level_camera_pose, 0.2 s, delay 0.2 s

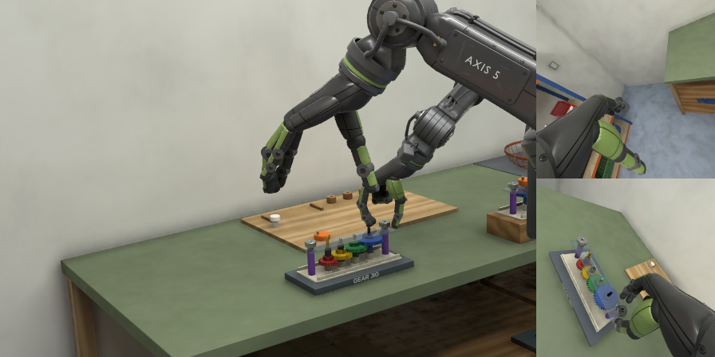R 198 575 1724, 0 100 0, -87 0 48, 36, tips 14 21 125, 24 72 126, 6 72 126, -10 40 66, -22 40 59. L 49 293 1041, 0 100 0, 94 0 -34, 96, tips 15 12 123, 21 -106 124, 4 -106 125, -13 -107 122, -28 -104 102. Base. Camera 1517, -2 26 96, 100 6 0
R550644681500600500413500548036t500500500i500500500m500500500r500500500l500500500 L512573510500600500594500466096t500500500i500500500m500500500r500500500l500500500 B500500500

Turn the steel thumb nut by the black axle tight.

R547644680500600500413500549034t501501500i500501500
